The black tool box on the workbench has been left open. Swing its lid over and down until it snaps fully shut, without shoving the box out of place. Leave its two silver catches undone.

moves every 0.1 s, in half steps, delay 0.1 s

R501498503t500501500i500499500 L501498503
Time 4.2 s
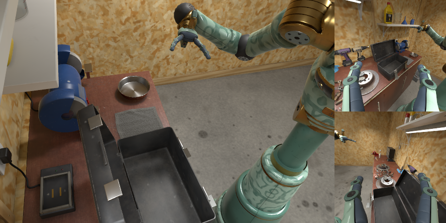C547 R520598391505507400402479494083t500451596i500549597e574623440 L610602287411515543543500590083t500550596i500451597e687618313

R493510495506500502500t500509500i500488500
R480530484516502508500t500512500
R466548472525502514500t500509500i500494500
R455562462530502516500t500509501i500486501
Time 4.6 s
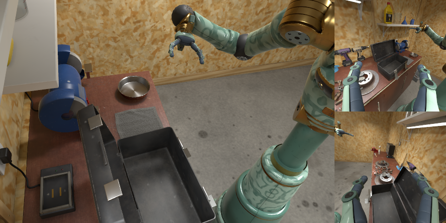C547 R515604388503518402404474492067t500461597i500538597e571622440 L610602287411515543543500590083t500550596i500451597e687618313

R447568454532502516500t500500499i500498500
R442566450534504517500t500499499i500499499
R440562450536504518500t500499499i500503499
R439558447536504518500t500511501i500482498
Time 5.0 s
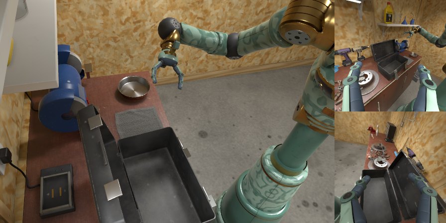C547 R503619377498542409407465487063t500462596i500535597e560620437 L610602287411515543543500590083t500550596i500451597e687618313

R436550444533504519500t500501500i500501499
R432544442533502519500i500503500
R429536439534502517500i500510500
R427526434534504517500
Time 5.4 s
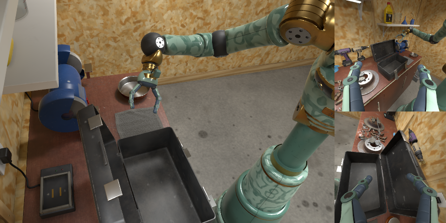C547 R488629364489562422412458478060t500464596i500534597e545615431 L610602287411515543543500590083t500550596i500451597e687618313

R427514432534504517500
R427502432534504517500 L504500501
R436492444529502515500
R451486460519502511500
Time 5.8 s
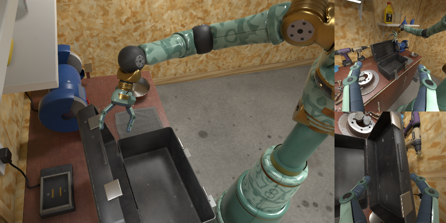C547 R472631350479577439417454470062t500463596i500536597e529604418 L610602287411515543543499590083t500550596i500451597e687618313

R472488477512502507500
hold
hold
hold
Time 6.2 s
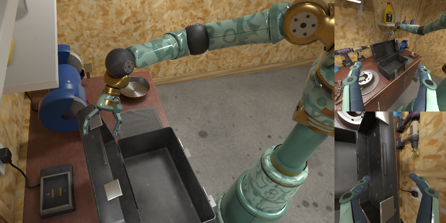C547 R467630347476579444418453468062t500463596i500536597e526601413 L610602287411515543543500590083t500550596i500451597e687618313

R504498500
hold
R501506498
R487536489
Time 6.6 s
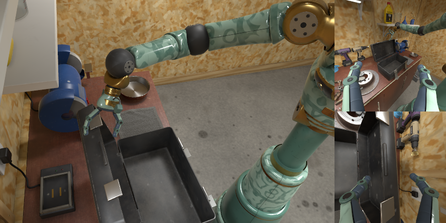C547 R467630347477579444418453468062t500463596i500536597e526602412 L610602287411515543543500590083t500550596i500451597e687618313

R475564480
R477570476
R484560481500498500500
R495540492
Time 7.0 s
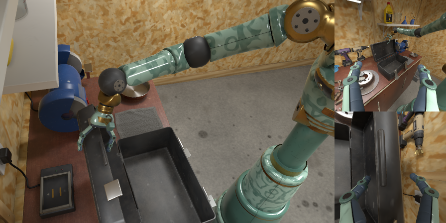C547 R462644342477580444418453467062t500463596i500536597e526606400 L610602287411515543543500590083t500550596i500451597e687618313

R505524498
R511514504
R516506508
R522498510
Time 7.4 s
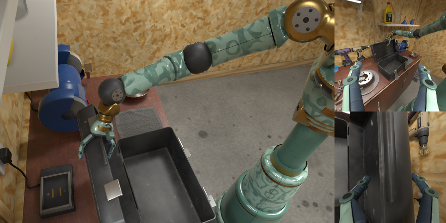C547 R463648343477579444418453467063t500463596i500537597e527608400 L610602287411515543543500590083t500550596i500451597e687618313

R532492512
R544484519
R555478523i500495500
R569478528i500493501
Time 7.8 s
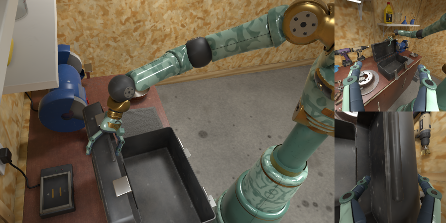C547 R471646346477579444418453467068t500463596i500542596e529608412 L610602287411515543543500590083t500550596i500451597e687618313

R580480532497500503500i500492501
R592488534491498512500i500491501
R597498537485496518500
R599510539481494523500i500492501
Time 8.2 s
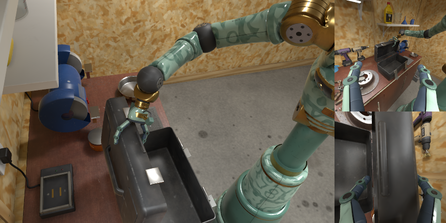C547 R489643352473574439422445469063t500463596i500536596e539609430 L610602287411515543543500590083t500550596i500451597e687618313

R596522540482494525500i500494501
R590534538482494525500i500499501
R585544536482494525500i500503500
R576556531485494524500i500504500
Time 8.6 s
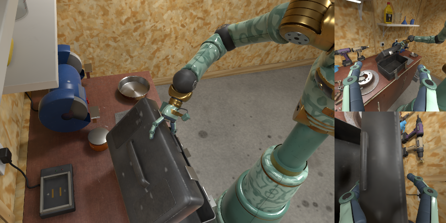C547 R508650360463559428435428474060t500462596i500533597e560616442 L610602287411515543543500590083t500550596i500451597e687618313

R567564527485494524500
R555568523485492522500i500502500
R545568521486492520500t500502501
R538562518489494517500
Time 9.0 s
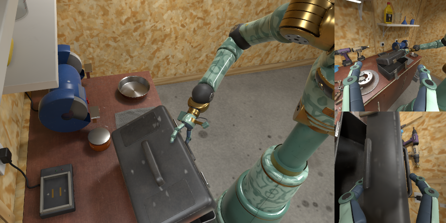C547 R520664365459545421449416479064t500461596i500536597e568615446 L610602287411515543543500590083t500550596i500451597e687618313

R530552516490496515500t500503501
R524544511491496514500
R518536509494496511500
R512526507496498505500t500503500
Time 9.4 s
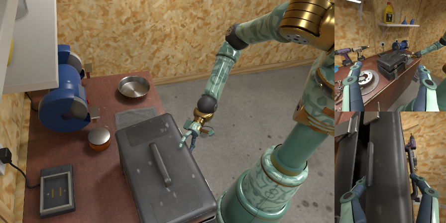C547 R525674367457536417458411483063t500462597i500536597e565616444 L610602287411515543543500590083t500550596i500451597e687618313

R511518506t500504500
R515512510499500502500
R521506512
R525504514t500504500
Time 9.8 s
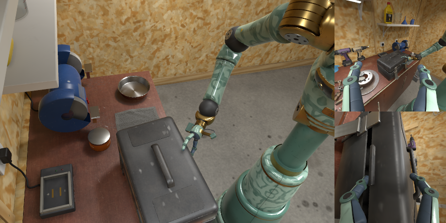C547 R528678369457534417460410484063t500462596i500536597e567617443 L610602287411515543543500590083t500550596i500451597e687618313

R524506511
R520512510t500502500
R512518507t500498500
R505522504
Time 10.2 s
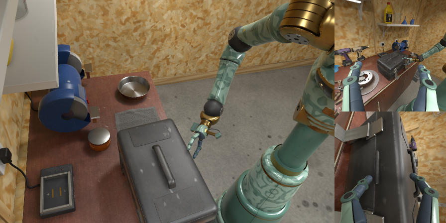C547 R532680370457534417460410484060t500465597i500536597e569618443 L610602287411515543543500590083t500550596i500451597e687618313

R501520503
R502512501 L501498503
hold
R499500502
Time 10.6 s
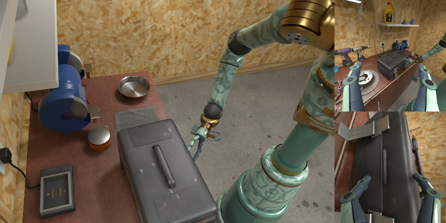C547 R533683370457534417460410484067t500464597i500541596e568619442 L610602287411515543543500590083t500550596i500451597e687618313

Ri500493501
R501496503501500498500t500493500i500501501
R505480504504500491500t500487500i500508501
R511460506506500483500i500509501
R514436507508500478500i500507500
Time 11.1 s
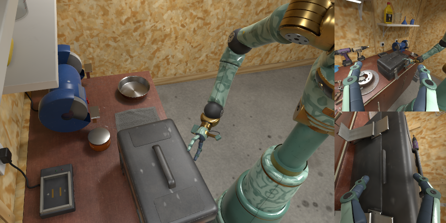C547 R533680371458538417456412482080t500455597i500545597e569616445 L610602287411515543543500590083t500550596i500451597e687618313

R516420508511500472500i500502500
R515410506512500468500
R511412504512500468500
R509430505509500476500
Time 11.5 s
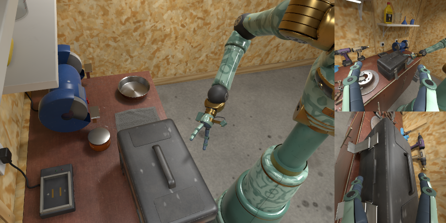C547 R536664372467552421439425476083t500451596i500550597e576607453 L610602287411515543543500590083t500550596i500451597e687618313

R505454504506500483500
R504476501504500491500
hold
hold
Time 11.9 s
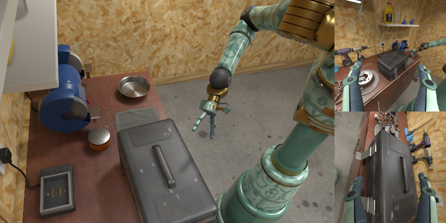C547 R537655372474559423431433473083t500451596i500550597e577604455 L610602287411515543543500590083t500550596i500451597e687618313

hold
hold
hold
hold
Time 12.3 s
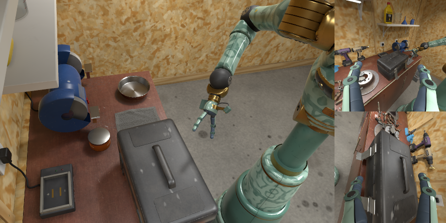C547 R537655372473559423431433473083t500451596i500550597e577604455 L610602287411515543543500590083t500550596i500451597e687618313

hold
hold
hold
hold
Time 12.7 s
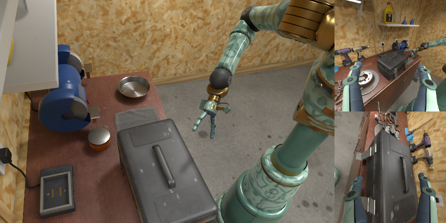C547 R537656372473558423431433473083t500451596i500550597e577604455 L610602287411515543543500590083t500550596i500451597e687618313

done
